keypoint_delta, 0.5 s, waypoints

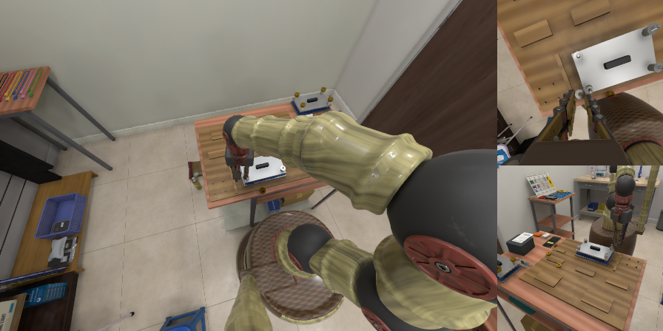R -30 649 304, -1 100 -1, 100 1 -3, 20. Camera 763, 0 88 47, 100 0 0

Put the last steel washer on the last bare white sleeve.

R522503515507501501498500501
